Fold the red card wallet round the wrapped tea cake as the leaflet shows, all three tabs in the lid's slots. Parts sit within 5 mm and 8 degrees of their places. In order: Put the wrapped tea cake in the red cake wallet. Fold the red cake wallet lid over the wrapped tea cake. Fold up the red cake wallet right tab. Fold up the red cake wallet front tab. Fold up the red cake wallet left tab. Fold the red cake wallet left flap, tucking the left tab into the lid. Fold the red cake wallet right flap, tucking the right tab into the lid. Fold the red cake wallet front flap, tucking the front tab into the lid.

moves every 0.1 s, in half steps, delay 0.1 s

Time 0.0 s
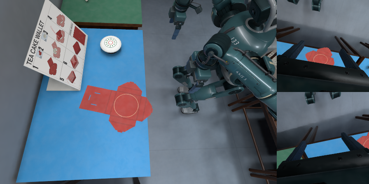C567 R560647406501600500502500400110e588604474 L568638324499600500502500400110e626600280

hold
B501502500
B504506499
B508512498
B513518497
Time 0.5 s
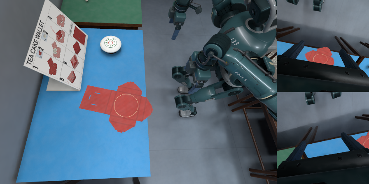C567 R559647404501600500502500400110e587604473 L567638323499600500502500400110e626600279

B517523497
B520528496
B522532496
B524535495
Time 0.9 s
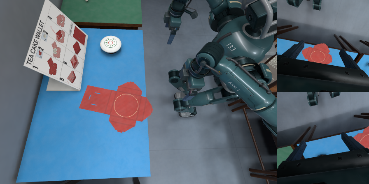C567 R552647395501600500501500400110e582604465 L559638314499600500501500400110e618600270

B526536495
B526536495
B526536495
B525535495
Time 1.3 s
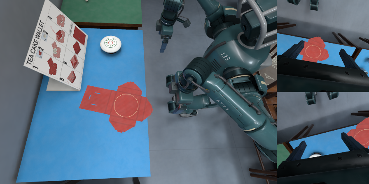C567 R541647381501600500499500400110e572604451 L547638300499600500499500400110e606600256

B523533495
B521530496
B518526497
B514520497
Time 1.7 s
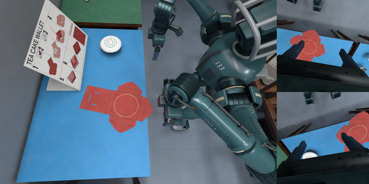C567 R532647369501600500498500400110e563604438 L536638288499600500498500400110e594600242

B510514498
B506509499
hold
hold
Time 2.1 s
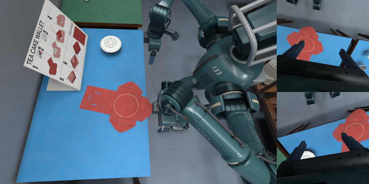C567 R528647364501600500497500400110e559604432 L532638283499600500498500400110e589600236

hold
hold
hold
hold
hold
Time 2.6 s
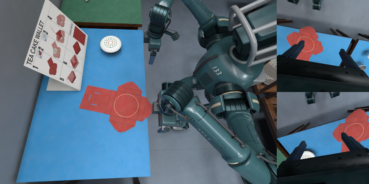C567 R528647364501600500497500400110e559604432 L532638283499600500498500400110e589600236

R500498500 L500498500
R500488500e500488500 L500488500e500488500
R500472500e500472500 L500472500e500472500
R500456500e500458500 L500456500e500458500
R500446500e501452499 L500446500e500452503
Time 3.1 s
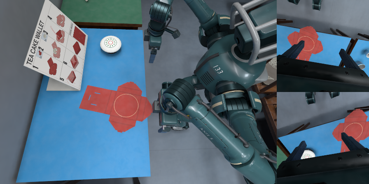C567 R528643364501600500497500400110e559601432 L532634283499600500498500400110e589597236

R500448500e501454499 L500448500e500454503
R500456500e500458500 L500456500e500458500
R500458500e500458500 L500458500e500458500
R500460500e500458500 L500460500e500458500
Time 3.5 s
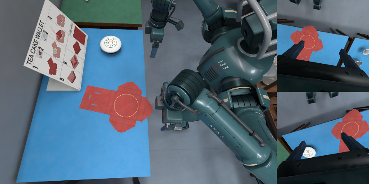C567 R528633364501600500498500400110e559592431 L532623283499600500498500400110e589588236

R500468500e499462501 L500468500e500462497
R500484500e497474503 L500484500e498474496
hold
hold
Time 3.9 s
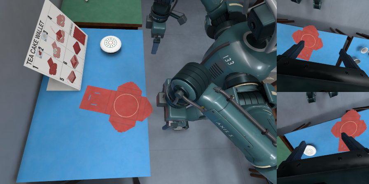C567 R528627364501600500497500400110e559584432 L532618283499600500498500400110e589580236

hold
hold
hold
L497500500
L490502499500502503500
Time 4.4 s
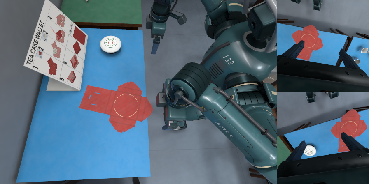C567 R528627364501600500497500400110e559584432 L532618283499600500498500400110e589580236

L479506499502502507500
L469510498502504513500
L457514499502506518500
L448516498502508521500
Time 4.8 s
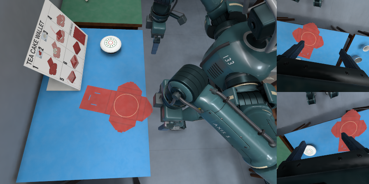C567 R528627364501600500497500400110e559584432 L528619283494600501496501400110e588581235

L436516495502508524500
L425518493503512530500
L416518490500514535500e493516493
L409516489497518538500
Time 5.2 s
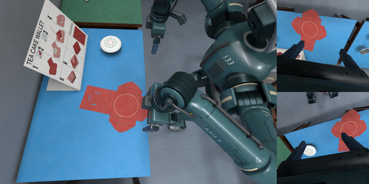C567 R528627364501600500497500400110e559584432 L515623282477597503489501401110e586584234

L403512487496520543500
L399508485492524547500
L397504484489526550500
L398500487485530552500
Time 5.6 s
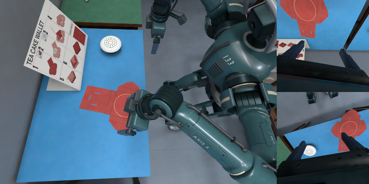C567 R528627364501600500497500400110e559584432 L496625279451587506476492403110e583589233

L402496488479534555500
L409492489474538558500
L419490496471540558500
L431490504465544558500
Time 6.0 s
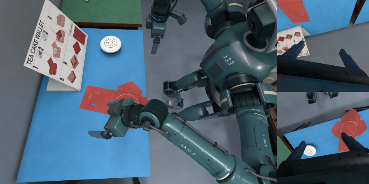C567 R528627364501600500497500400110e559584432 L475625277424564510461467414110e580595231

L445492512460546558500
L463498520457550558500
L481504529454552558500
L497502538447556560500
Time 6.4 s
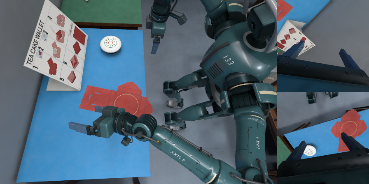C567 R528627364501600500497500400110e559584432 L463623279409534525458430442110e579602228

L510486548439558566500
L523468551432554571500
L533466550428550575500
L543474545425548575500
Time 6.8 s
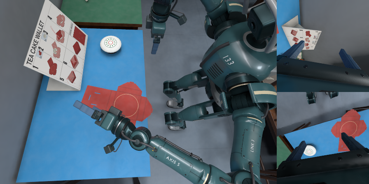C567 R528627364501600500497500400110e559584432 L465621288415509552486401493110e579610226

L548494539425548572500
L554510533426546571500e503524494
L553532525428544566500e503528494
L553548514429544562500e505526494
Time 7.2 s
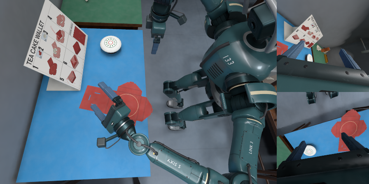C567 R528627364501600500497500400110e559584432 L475619297435503576543419540110e579615225

L552558502430544558500e504520496
L549568488430542552500e508518494
L544574478432540546500e508518494
L538578467438538541500e507514495
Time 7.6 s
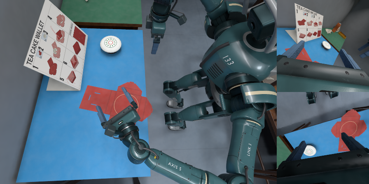C567 R528627364501600500497500400110e559584432 L485631297455522587582471550110e581619224

L534578458440538535500e507514495
L531574449443536529500e507516495
L529570445446534523500e506510497
L526564442450530519500e507510495
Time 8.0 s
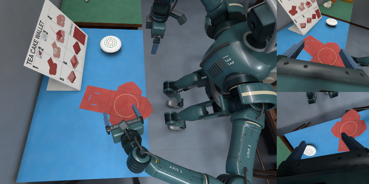C567 R528627364501600500498500400110e559584432 L493647289469550581595514528110e582623223

L523556442455528513500e503510497
L520550443461524510500e504510496
L519542447465522508500e506504497
L515534451470518505500e503504497
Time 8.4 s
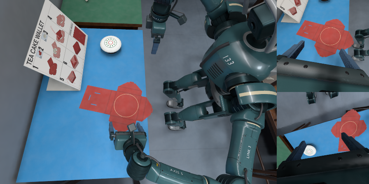C567 R528627364501600500498500400110e559584432 L498659277477571566596529501110e583625222

L513526460475514504500e500504497
L510522468482512502500e501504499
L509514476486510501500e500502497
L505508483492506500500e500502500
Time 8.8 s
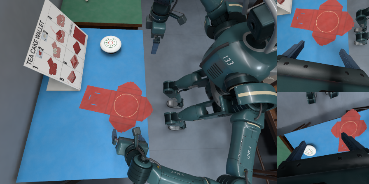C567 R528627364501600500497500400110e559585432 L501665268481582555594532485110e584626222

L501504493e500500500
Le500500500
hold
hold
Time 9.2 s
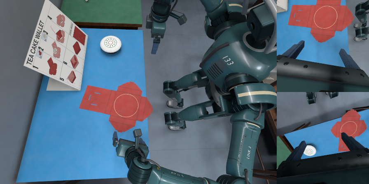C567 R528627364501600500498500400110e559585432 L501667266483584552593531481110e585626222

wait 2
R487518526487506505500 L500524511
R471534552473510508500 L501550523499498499500
R463542569465514511500 L500564530
R463540567467514513500e536552602 L498558528
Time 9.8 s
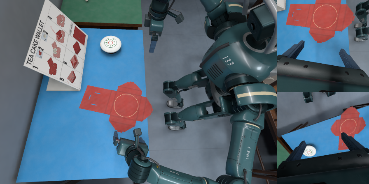C567 R526631369498600491494491401110e561589440 L502672268483584552593531481110e584627222

R464540562468514511500e543552592 L501538517499500501500
R466540564468514511500
R464540565468514511500
R463536567468512511500
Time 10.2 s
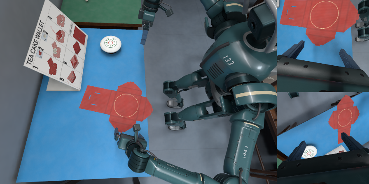C567 R518639383487594468486467407110e569601460 L501680272482584551593531481110e583629222

R463538567468512511500
R463538567468514511500
R464538565468514511500
R464536565467514513500
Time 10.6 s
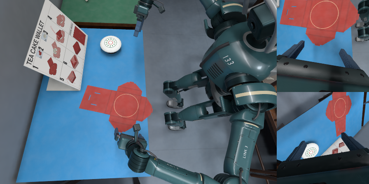C567 R510647397476583449481444419110e580613472 L501679272482584551593531481110e583629222

R464536568467514513500
R464536568468514511500
R464536568468514511500
R464536568468514511500
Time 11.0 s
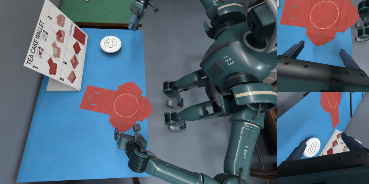C567 R503655410464566434479425437110e591623479 L501679272482584551593531481110e583629222

R463536569468514511500
R466532566468512511500
R471526555475510509500e503520500
R477520539482508508500e497524497
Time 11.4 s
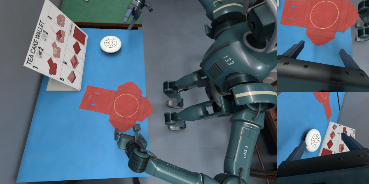C567 R496662425453546425480411458110e595630480 L501679272482584551593531481110e583629222

R481516529483506506500e500546494
R484518529485506505500e502566491
R481526529485508505500e501580484
R477538522485508505500e493588475
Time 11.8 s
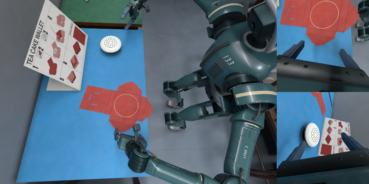C567 R491666432447533422483406471110e595638479 L501679272482584551593531481110e583629222

R476552508489506503500e486584468
R478556491e485570467
R487540485e488546475
R494518492e494518489
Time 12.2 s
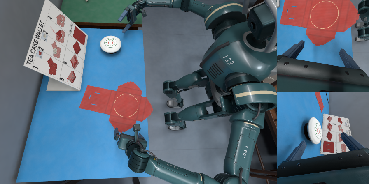C567 R487675434443526422485403479110e593655473 L501680272482584551593531481110e583629222

hold
hold
R482506487
R465514473
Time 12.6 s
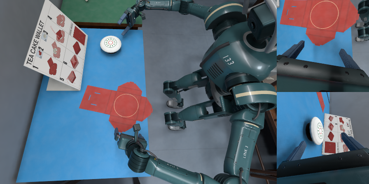C567 R486678433443526422485403479110e592657472 L501679272482584551593531481110e583629222

R462516465
R469512463
R475512463500500500500
R476512464
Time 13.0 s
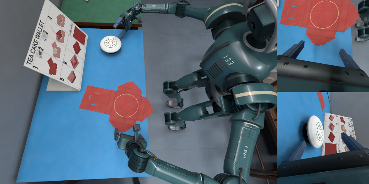C567 R479680427443526422485403479110e585660467 L501680272482584551593531481110e583629222

R484508479
hold
L500500500
R500500500500500500460
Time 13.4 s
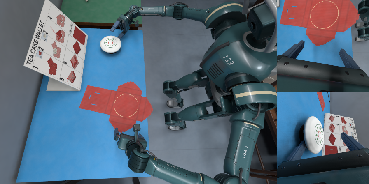C567 R476682422443526422485403479110e582662464 L501679272482584551593531481110e583629222

R500500500500500500460
R500500500500500500460
R500500500500500500460
R500500500500500500460
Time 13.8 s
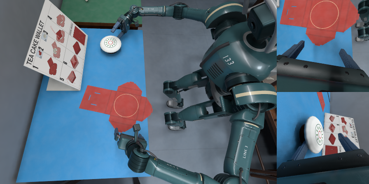C567 R476682422443526422485403479087e582662464 L501680272482584551593531481110e583629222

R500500500500500500460
R500500500500500500460
R500498500500500500460
R500498500500500500460
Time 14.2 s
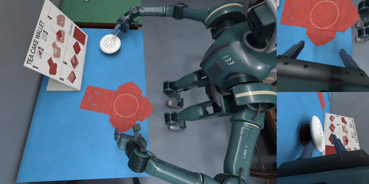C567 R476682422443526422485403479051e582662464 L501680272482584551593531481110e583629222

R500500500500500500460
R500500500500500500467
hold
hold
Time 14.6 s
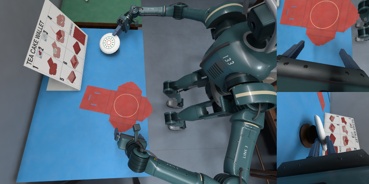C567 R476682422443526422485403479020e582662464 L501680272482584551593531481110e583629222

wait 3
R500488500
R501474499
R501458493
R505452483
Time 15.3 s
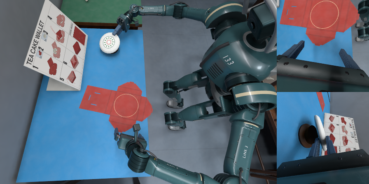C567 R476680422443527422484404479020e582661465 L501680272482584551593531481110e583629222

R512464454
R520484431
R524496416
R524498413
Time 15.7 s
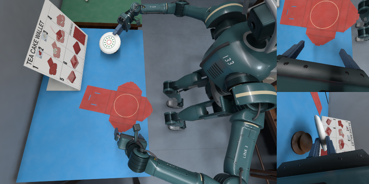C567 R478673414443527422484404479020e584659467 L501680272482584551593531481110e583629222

R525498411500498500500
R526500413e492490500
R525498414500500500500e487486499
R525498414
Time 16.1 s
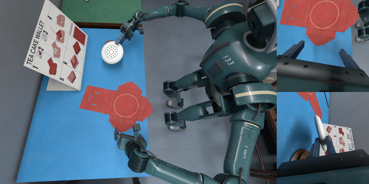C567 R483673395444527422484404478020e583658467 L501680272482584551593531481110e583629222

R525498411500500500500
R525498411
R525498411500498500500
R525498414
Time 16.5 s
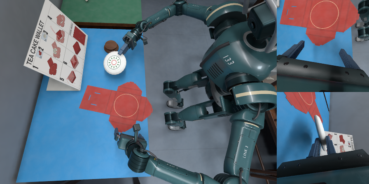C567 R488674377443528423483404477020e579655465 L501680272482584551593531481110e583629222

R524498416501500499500e465500473
R525498417
R525500417
R522502417
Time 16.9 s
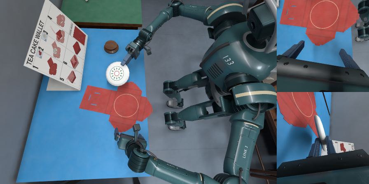C567 R493673359444530423483404476020e572655460 L501680272482584551593531481110e583629222

R521504421500500500500
R521506427 L499502501500500500460
R520510431 L484518523506502500460
R519514436 L465540552513504501460
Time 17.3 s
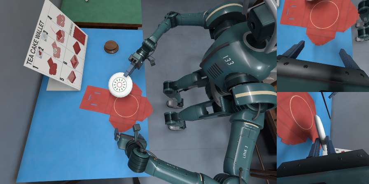C567 R498674343444530423482405476020e569667448 L501680272482584551593531481105e583629222

R517516437500500500500 L455554570517504502460
R517516437 L453552571517504502460
R519514436 L468534549510504501460
R519514438 L488516522504502501460
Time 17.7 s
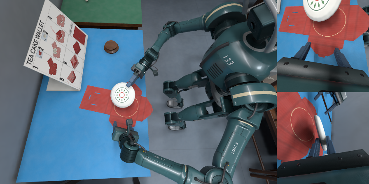C567 R501677329444531423482405475020e568675436 L493689284483578560593533482069e573635229

R514508458 L499502501501498501460
R506504481 L501500499500498500460
L500498500500500500460
L500500503500500500467
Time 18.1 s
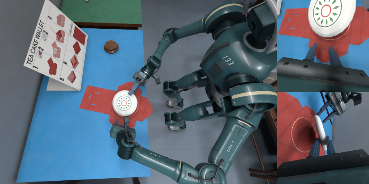C567 R504680320444531423482405475020e568680427 L491691287483577561592534482033e571636230

L500500500500500500500
R501498501500500500500
hold
L500500503
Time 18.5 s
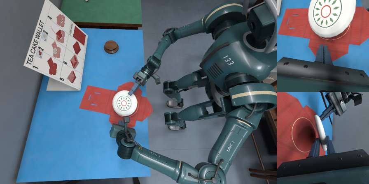C567 R504680320444531423482405475020e568680428 L491691287483577561592534482000e571636230

R504506498 L503514514
R508516500 L505530527
R508522500 L505534524500502500500
R504520501 L502524510
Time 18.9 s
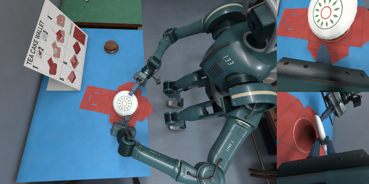C567 R505681320444531423482405475020e569680428 L492694290484577561592534482000e571637231

R500514500 L501518499
R500510500 L500514497
R500506500 L500512500
R500504500500500500540 L500516500
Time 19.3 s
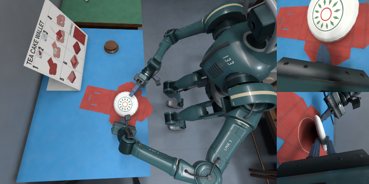C567 R505685320444531423482405475020e571682428 L492698291484577562592534481000e570639232

R499502499500500500540
R497500500500500500540
R497502500500500500537
hold
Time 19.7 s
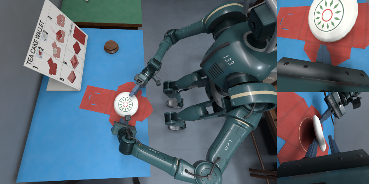C567 R505685320444531423482405475038e571682427 L492698291484577562592535482000e570639232

hold
hold
hold
hold
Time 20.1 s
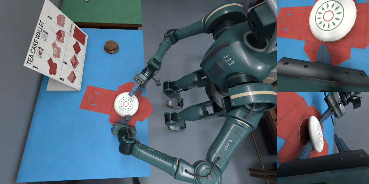C567 R505685320444531423482405475066e571682428 L492698291484577562592535482000e570639232

R499506499510500493500
R497512497521500484500
R494514497529500478500e451456488
R494516497529500478500e451452485
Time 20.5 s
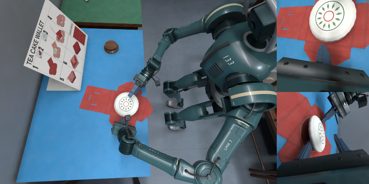C567 R505687320447542427475409466066e568679427 L492698291484577562592535482000e570639232

R496516499529500478500e457456476
R497516497530500479500
R496514499530500479500
R497512500528500479500
